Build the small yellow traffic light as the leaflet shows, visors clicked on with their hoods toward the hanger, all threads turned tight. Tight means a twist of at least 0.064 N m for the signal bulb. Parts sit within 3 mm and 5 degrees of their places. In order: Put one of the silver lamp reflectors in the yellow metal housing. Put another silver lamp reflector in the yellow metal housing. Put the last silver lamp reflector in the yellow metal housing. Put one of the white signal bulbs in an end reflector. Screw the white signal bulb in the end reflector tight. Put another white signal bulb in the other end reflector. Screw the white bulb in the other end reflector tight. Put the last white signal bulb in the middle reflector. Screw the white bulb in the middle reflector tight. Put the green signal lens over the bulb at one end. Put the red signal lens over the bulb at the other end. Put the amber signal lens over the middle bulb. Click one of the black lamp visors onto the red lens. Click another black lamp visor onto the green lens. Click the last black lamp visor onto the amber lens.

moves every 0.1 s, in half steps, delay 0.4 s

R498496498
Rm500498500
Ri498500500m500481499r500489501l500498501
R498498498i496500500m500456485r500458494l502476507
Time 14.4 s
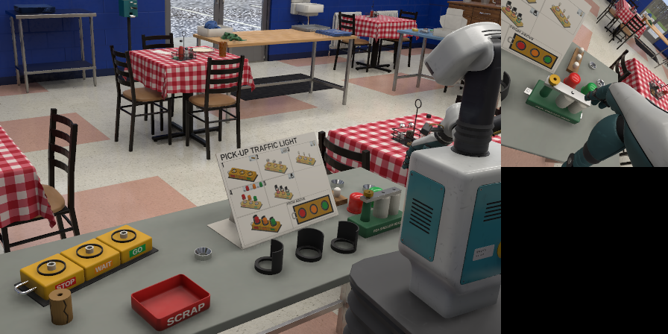C522 R633653637500600500457500590096t515488623i521606624m504606625r487607622l472604602e702574567

Ri495500500m502444462r502436467l506446496
Ri496500500m502457456r503447447l507438468
Rm502480467r502475452l504460454
Rl502486464
Rm500498493r500500493
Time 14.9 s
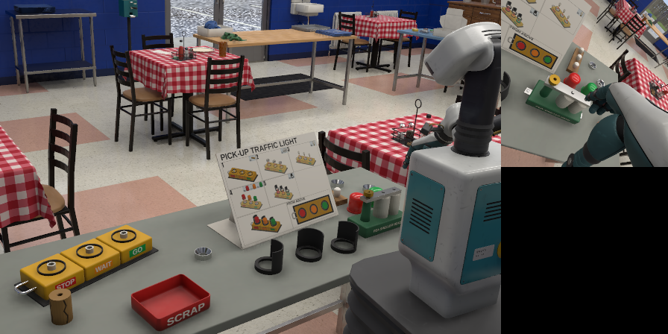C522 R633653637500600500457500590087t515488623i518605624m504575619r487580621l473591608e702574567

Rm500500495r500500498l501500497
Rl501500498 B503497502
Rr500500499l501500498 B510490505
B520481511
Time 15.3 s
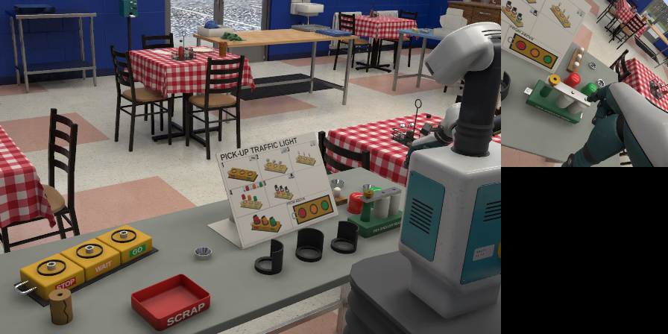C522 R633653637500600500457500590072t515488623i515605624m506543578r490540568l478538565e702574567

Rl500500498 B530472516
B537465520
B543460523
Rl500501499 B546458524
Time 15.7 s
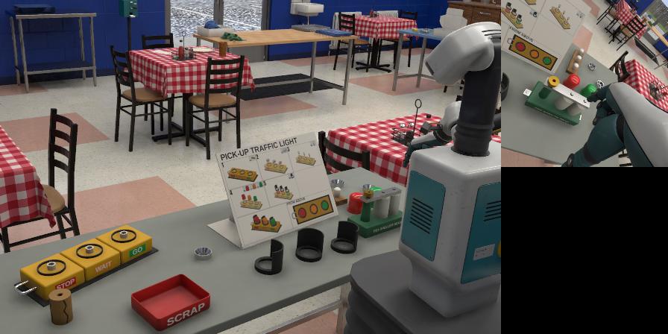C522 R632652639500600501456500590072t515488623i515605624m506544574r490540567l479538562e703574570

B545458524
B542461523
B537466521
B530472516
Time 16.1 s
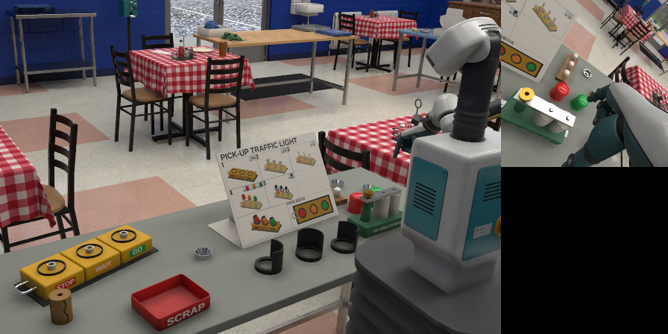C522 R630653668500600500450500586072t515488623i515605624m506544574r490540566l479538560e704574603

B521480512
B511489506
hold
hold
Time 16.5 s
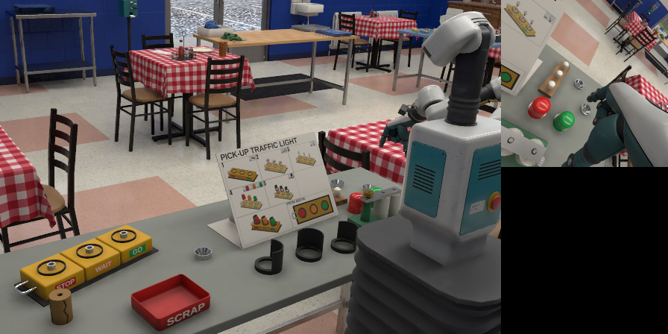C522 R625653689500600499445500583072t515488623i515605624m506544574r490540566l478539560e703573625

hold
hold
hold
hold
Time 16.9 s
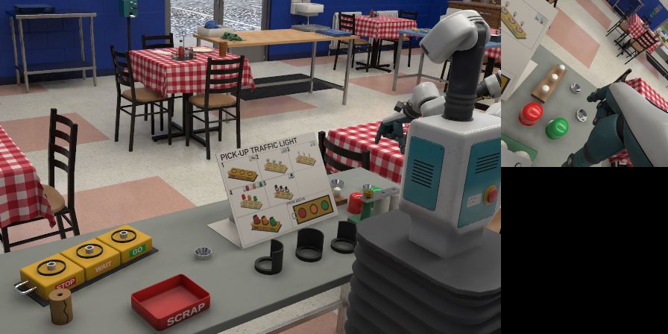C522 R624652693500600500443500582072t515488623i515605624m506544574r490540566l478539560e704574635

hold
hold
hold
R498492496
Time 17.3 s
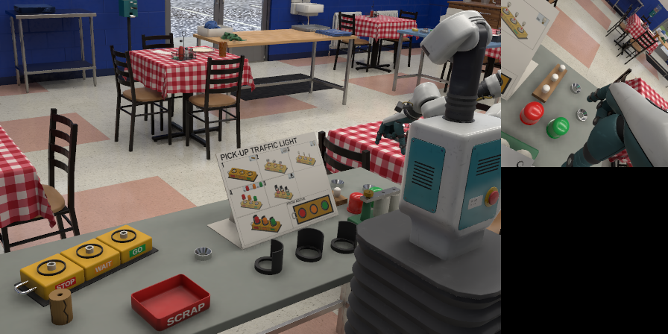C522 R624653694500600500443500582072t515488623i515605624m506544574r490540566l478539560e703574635

R500480498e504488498
R500462498e502466498
R498446498e500448496
R498444496e500448496
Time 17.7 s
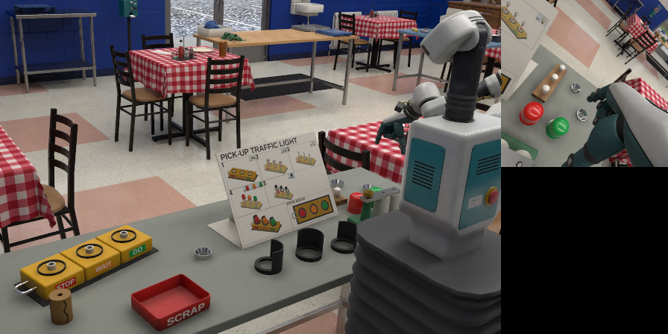C522 R624652694500600500443500582072t515488623i515605624m506544574r490540566l478539560e703573635

R498452498e500456498
R498458498e502460500
R498462498e500462502
R498458500e502460502
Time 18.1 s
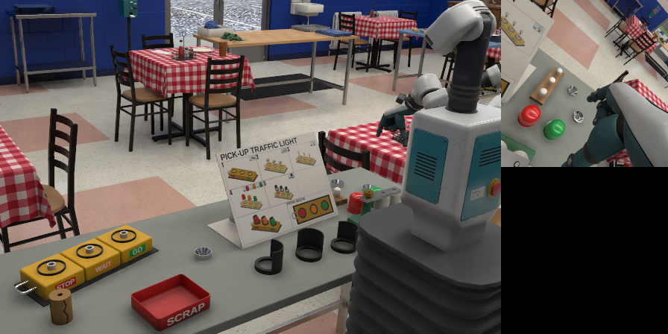C522 R624643694500600500443500582072t515488623i515605624m506544574r490540566l478539560e703564634

R498462500e500462502
R498474498e501470506
hold
hold
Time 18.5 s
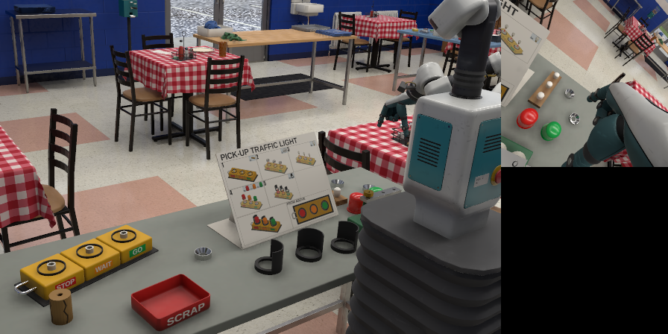C522 R624636694500600500443500582072t515488623i515605624m506544574r490540566l478539560e702557634

hold
hold
R498492498
hold
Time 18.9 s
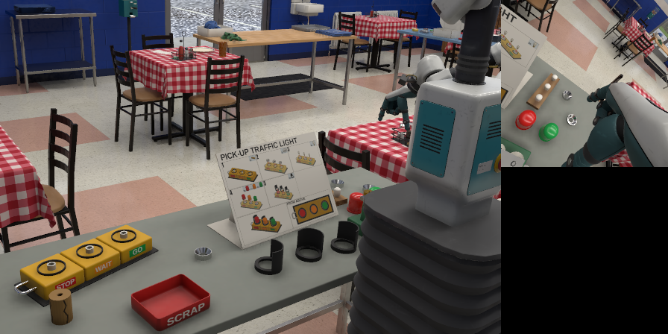C522 R624632694500600500443500582072t515488623i515605624m506544574r490540566l478539560e701550635

hold
R498496502502500502500
R501494508502502504500
R504490514505502506500
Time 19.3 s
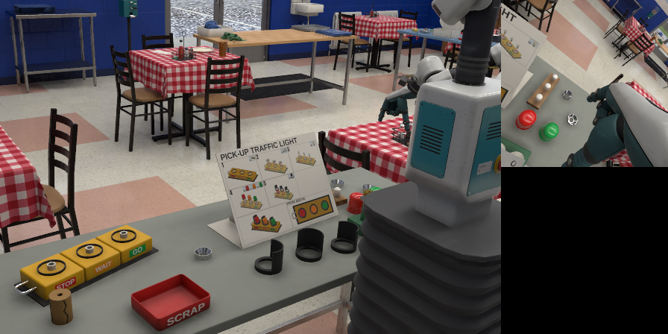C522 R624632694500600500443500582072t515488623i515605624m506544574r490540566l478539560e701550635

R506488517507502507500
R509488523509502509500
R511488529511504511500
R514486533513504513500
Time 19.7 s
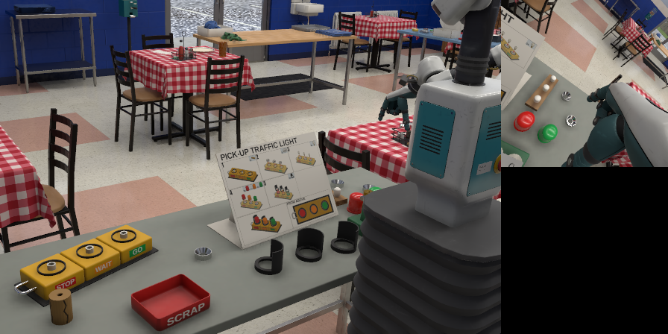C522 R624631696498600502444497583072t515488623i515605624m506544574r490540566l478539560e703552635

R516488534514506515500
R520490538516506514500
R523492542516508516500
R527494541516510516500
